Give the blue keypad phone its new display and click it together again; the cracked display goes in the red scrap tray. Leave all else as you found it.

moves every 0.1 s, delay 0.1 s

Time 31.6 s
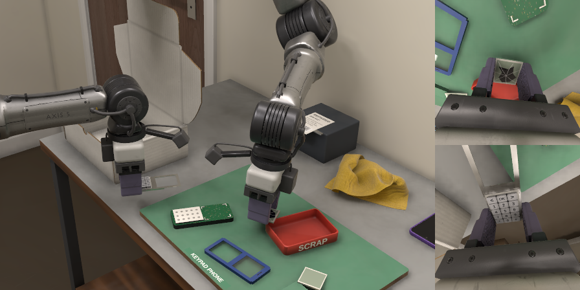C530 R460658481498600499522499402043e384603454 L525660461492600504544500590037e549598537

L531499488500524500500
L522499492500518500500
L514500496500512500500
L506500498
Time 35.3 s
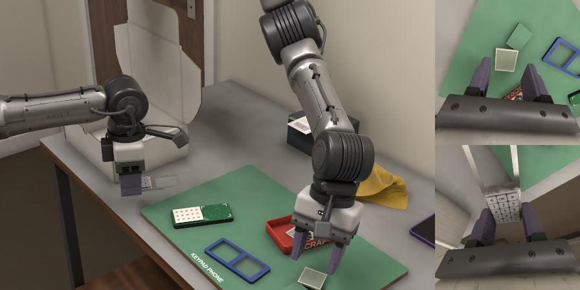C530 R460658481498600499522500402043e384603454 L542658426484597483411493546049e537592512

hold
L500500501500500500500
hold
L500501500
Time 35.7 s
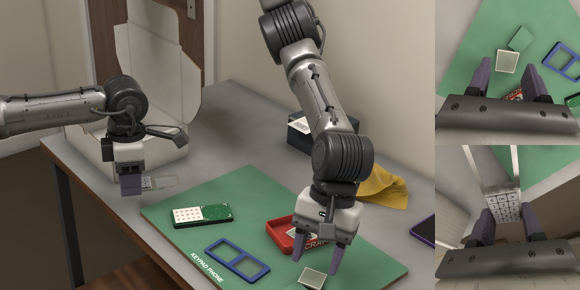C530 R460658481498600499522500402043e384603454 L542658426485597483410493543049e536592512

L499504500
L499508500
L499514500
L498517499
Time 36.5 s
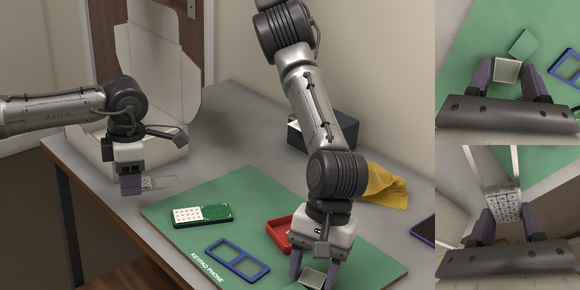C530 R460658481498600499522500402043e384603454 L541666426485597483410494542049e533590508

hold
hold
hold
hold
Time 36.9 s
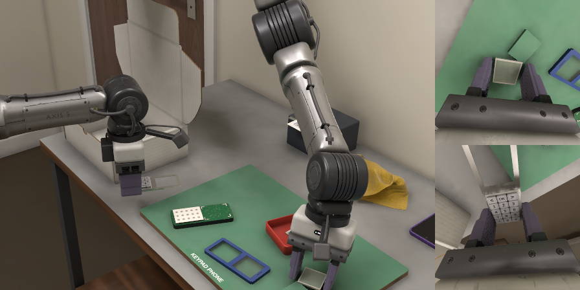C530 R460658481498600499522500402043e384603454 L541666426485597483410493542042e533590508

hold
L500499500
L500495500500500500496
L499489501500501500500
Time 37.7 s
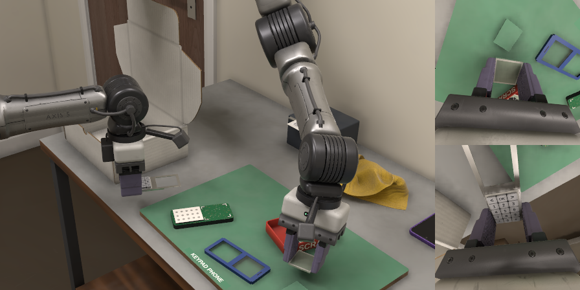C530 R460658481498600499522500402043e384603454 L536660431485598485414495552037e535595515

L465501539501522497500
L465501539501523497500
L465500539501523497500
L465501539501523496500
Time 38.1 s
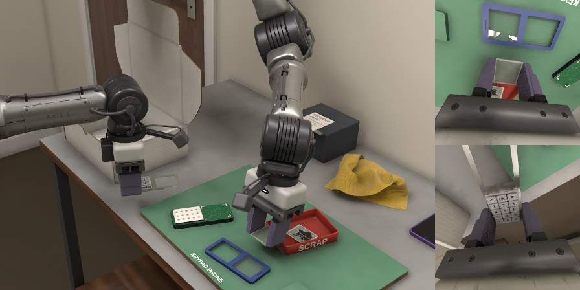C530 R460658481498600499522500402043e384603454 L521660447486599491436499577037e536602531

L465501539501523496500
L466501538501523497500
L469501535501521497500
L474503530501518497500
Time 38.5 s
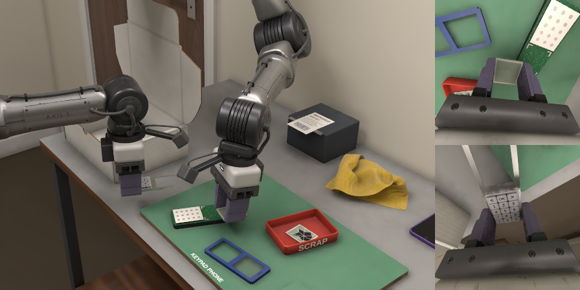C530 R460658481498600499522500402043e384603454 L506660464490599496466501594037e537606542

L484507518501511499500
L494510507501504500500
L499507501
hold
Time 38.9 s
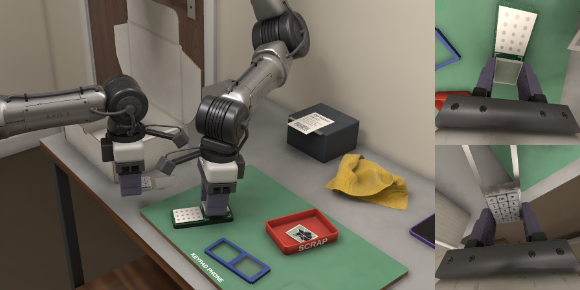C530 R460658481498600499522500402043e384603454 L500663471491600498479500598037e536607546

hold
hold
L501503499
L501506499
L500506500
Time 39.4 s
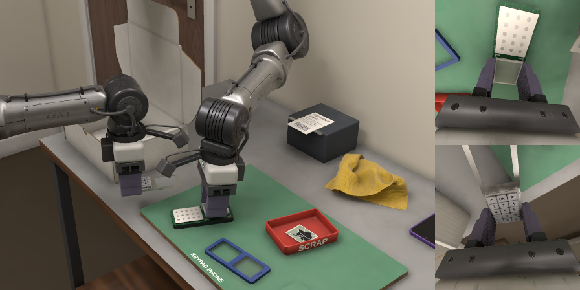C530 R460658481498600499522500402043e384603454 L500664471491600498479500598037e536607546

L500504500
L500503500
hold
hold
L500501500
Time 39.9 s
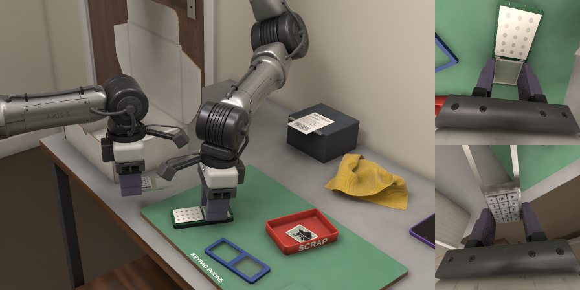C530 R460658481498600499522500402043e384603454 L500665471492600498479500598037e535607546

L500500500500500500510
L500500500500500500508
hold
hold
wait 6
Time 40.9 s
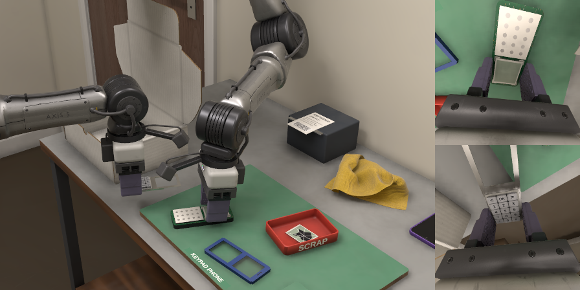C530 R460658481498600499522500402043e384603454 L500665471491600498479500598045e535607546

L500499500
R504500497 L500494500
R509500493 L501488498500501500515
R517500486 L504485489499509500500
R523501480e520501489 L508487478499519499500
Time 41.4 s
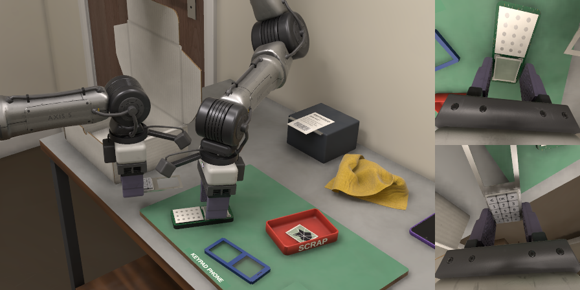C530 R462658480498600499522500402043e386603454 L500663470491600498479500598045e536607546

R530501474 L511492468499528497500
R533501472 L512497463499533497500
R533502479 L512499462499534497500
R530503489 L512500462499534497500
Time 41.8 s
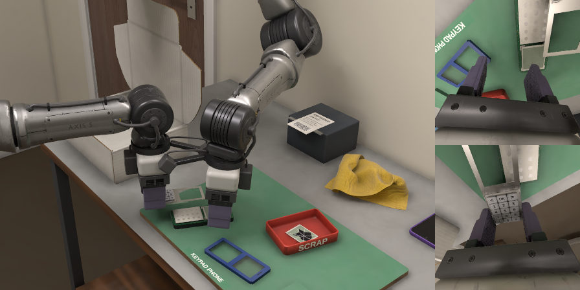C530 R472659471498600499522500402043e396604449 L504659460494600499511501599060e540601532

R523503497 L511500464499533497500
R514502501 L511499467499530497500
R506501501 L508499476499522498500
L504500486499513499500
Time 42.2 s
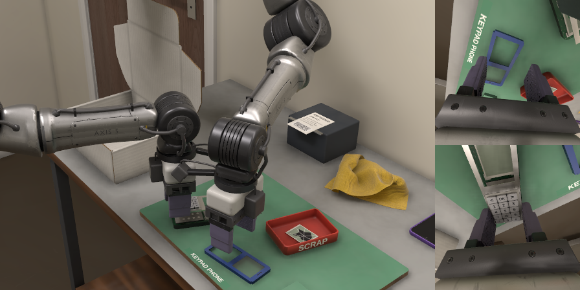C530 R484660467498600499522500402043e406605450 L510659442499600501561500579060e540592515

L501500494500506499500
hold
L500500500
hold
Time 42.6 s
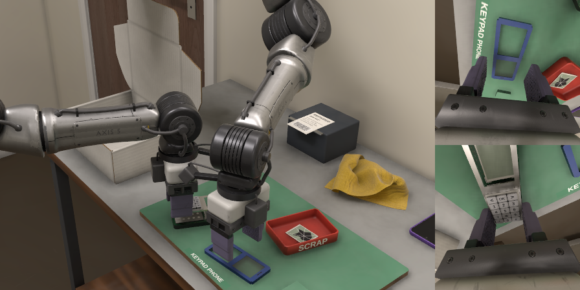C530 R485660467498600499522500402043e406605450 L511659438500600500571500571060e539590512

L500501501499500500497
R500504500500501500500 L500504500
R500508500 L500508500
R499509500 L499514500
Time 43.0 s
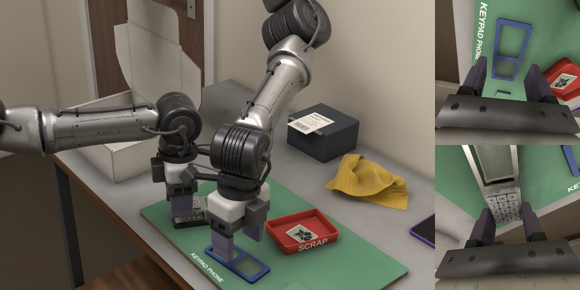C530 R485661467498600499521500402043e406605450 L511660439500600500571500571057e539590512

R499508500 L499518501
R500507500 L499515501
R500505500501500500500 L500510500
R500503499502500500500 L500506500
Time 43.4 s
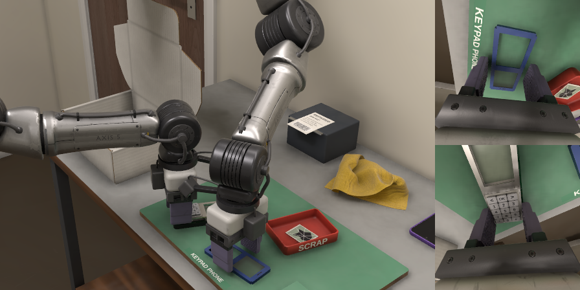C530 R484664467498600499521500402043e406606451 L511666439500600500571500571057e536592511

R500501498502500500500 L500503500500500500460
R500500499 L500501500500500500460
R500500501499500500500 L500500499500500500460
R500501501498500500500
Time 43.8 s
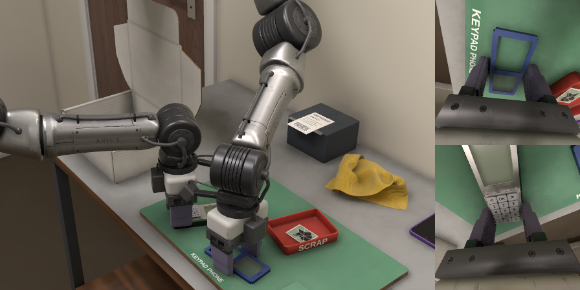C530 R484665467498600502521502402043e406606451 L511668439500600500571500571057e535592511

R500501501498500500500 L500500500500500500460
hold
hold
R500500501500500500510
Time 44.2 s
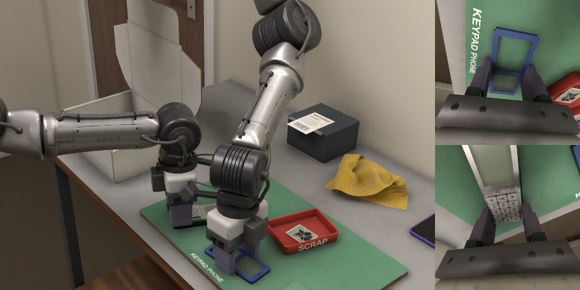C530 R484665467498600499521500402043e406606451 L511668439500600500571500571048e535592511

R500500501500500500509
hold
hold
hold
hold
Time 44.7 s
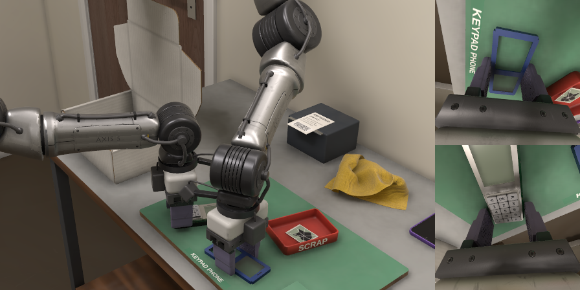C530 R484665467498600499521500402052e406606451 L511668439500600500571500571048e535592511

L500498500
R500496500 L500492500
R500493500 L500485500
R500491499 L500482500
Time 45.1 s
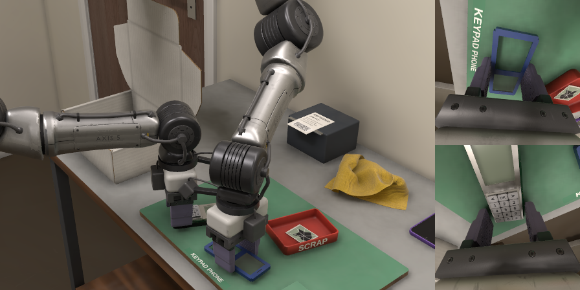C530 R484664468499600499521500402052e406606451 L511666439500600500571500571048e536592511

R500491499 L501483500
L501489500
L500496500
hold
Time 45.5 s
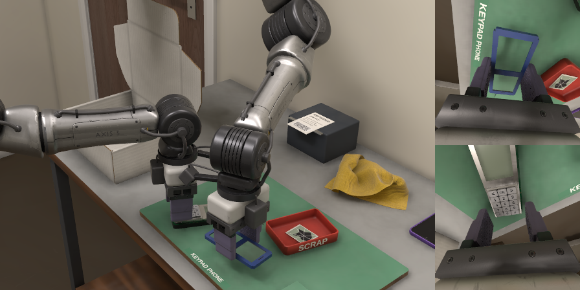C530 R484662467498600499521499402052e406605450 L511660439500600500571500571048e539591512

hold
R506499502501500496468
R514498503502500491500
R524498505504500483500
R530498507505501479500
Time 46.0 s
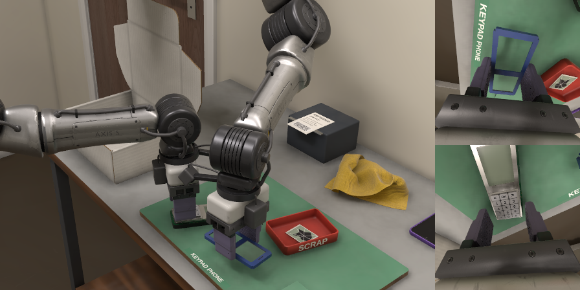C530 R486661468503600500521500402052e406605451 L511660439500600500571500571048e539591512

R523501505504501483500
R513505503502500490500
R505508501
R501509501
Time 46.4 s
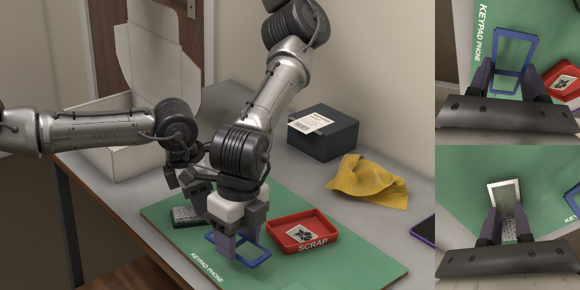C530 R497662470528596506520500402020e404606453 L511660439500600500571500571048e539591512

R500510501
R500513501
R500514502
R500514502
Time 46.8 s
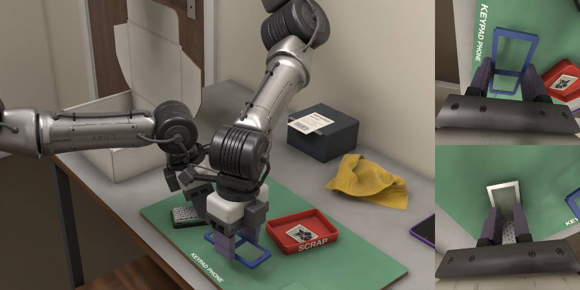C530 R497663470528596506520500402020e404606453 L511660439500600500571500571048e539590512

hold
hold
R500510502
R500504501
R500498501
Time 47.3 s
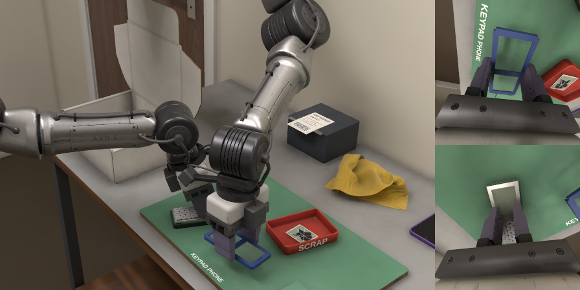C530 R497663470528596506520500402020e405607453 L511660439500600500571500571048e539591512

R500492501
R500491500
hold
hold
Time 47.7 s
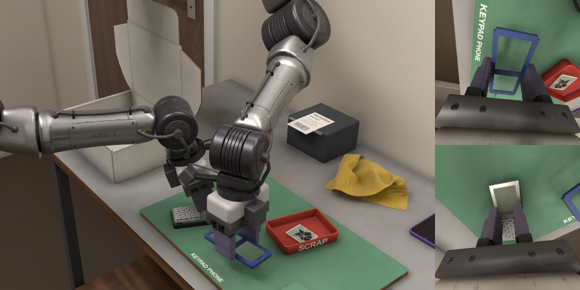C530 R497660470528596506520500402020e404606453 L511660439500600500571500571048e539591512

hold
R495496499 L499500504500496500500
R487492498500500500520 L497500509500492500500
R474488495 L494501518500485500500
R462485493 L492501526500477500500
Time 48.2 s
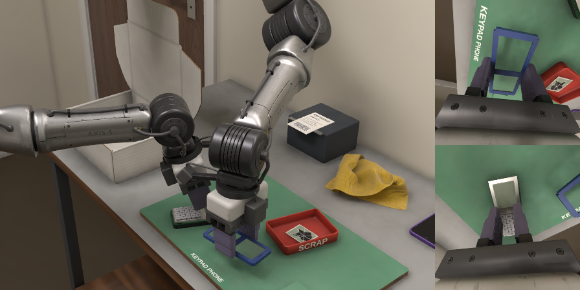C530 R495658469528596506520500402020e401606452 L510660440500600499566500575048e539592514

R452485491 L489500532500472501500
R449486490 L489500535501470500500e497519534
R451487490 L489500536501469500500
R456489491 L489500535501469500500
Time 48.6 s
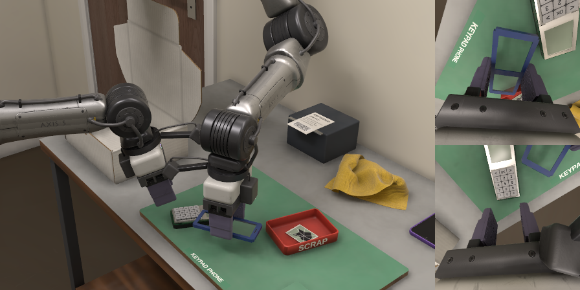C530 R476652466529596506520500402040e383599447 L506659453500600500533500594048e540599527

R467492493 L490500532501470500500
R480495496 L492500528500474500500
R492498498 L494500520500482500500
L497501513500489500500
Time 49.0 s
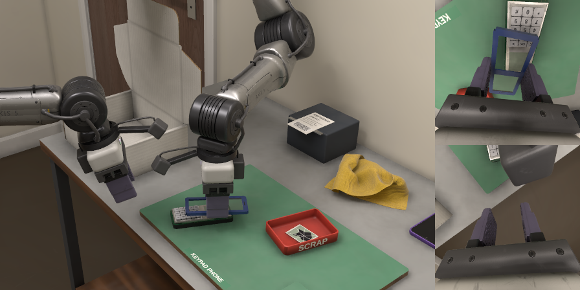C530 R461648463529596506520500402040e369590444 L502659467500600500490500599048e537605541

L499500505500495500500
hold
R500500500
hold
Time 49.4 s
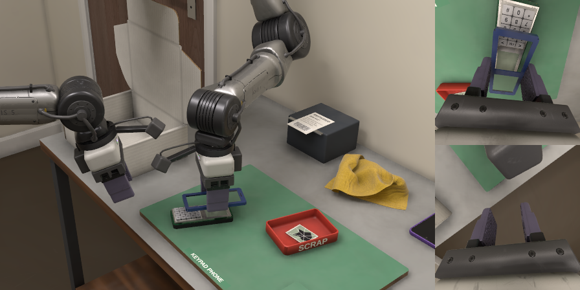C530 R460648462528596506520500402040e368590444 L501659471500600500480500598048e536607544

L499501500
L494504498501500501500
L489507496502500502500
L487508495503500502500
R500500500500500499500 L489508496503500502500
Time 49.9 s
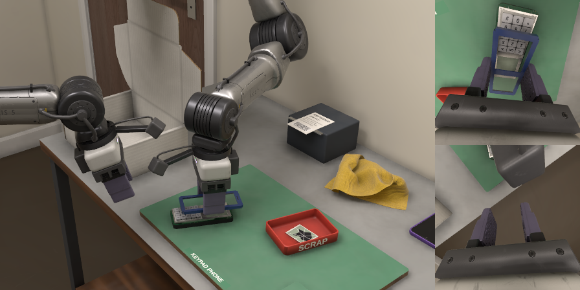C530 R460648462528596506520500402040e368590444 L499661470499600502480498598048e534607543

L493507498
L498507500
L500505500
L500503500
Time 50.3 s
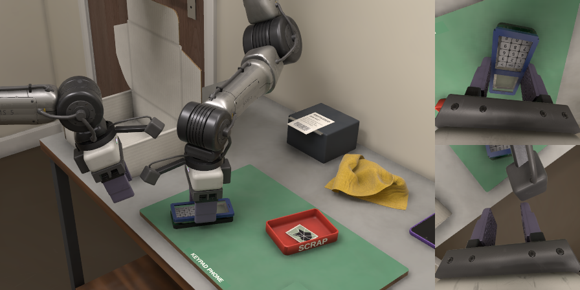C530 R460648462529595506520500402040e368589444 L495664469497600504480495598048e531607540

L498501501
L498501502
L498501502
L498501502499500499500
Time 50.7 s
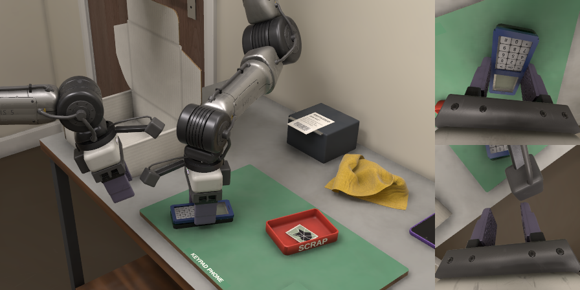C530 R460648462529595506520500402040e368589444 L495665469497600504480495598048e531608541

L498502502497500498500
L499503501496500498500
hold
hold
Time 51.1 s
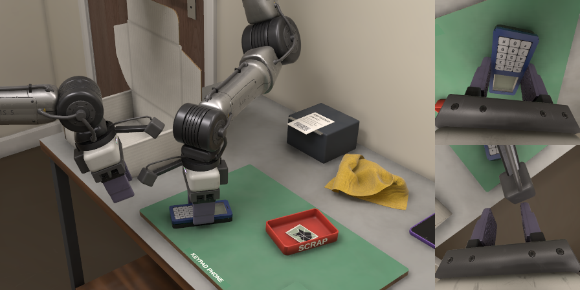C530 R460648463529595506520500402040e368589444 L494665470499600501480499598048e531608542

L500503500
L500505501
L500508501
L500509502
L500510502
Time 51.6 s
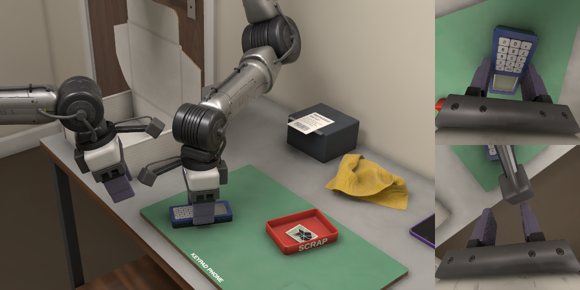C530 R461648462529595506520500402040e368589444 L495666470500600500480500598048e531608542

L500510502
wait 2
L500507502
L500504501
L499502501
L499500500
L499499500
L500497500
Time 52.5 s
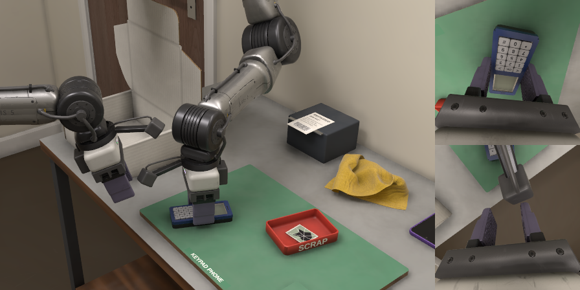C530 R460648462529595506520500402040e368590444 L494666470500600500480500598048e531608542

L500497500
hold
hold
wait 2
L500502500
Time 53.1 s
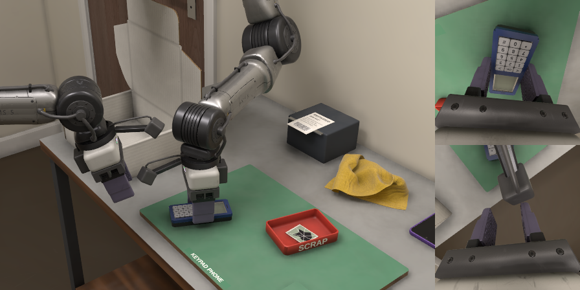C530 R460648462529595506520500402040e368589444 L494665470500600500480500598048e531608542

L500504500500500499511
L500503500
hold
hold
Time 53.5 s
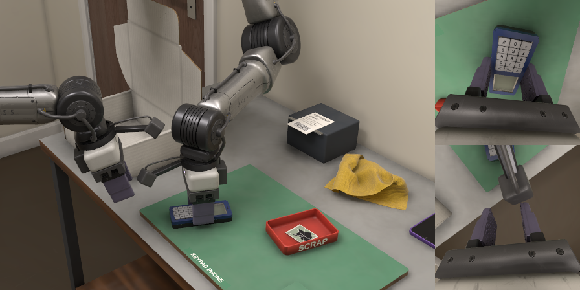C530 R460648463529595506520500402040e368589444 L494666470501600500480500598048e530608542

hold
hold
L500499500
L500493500
L501485500
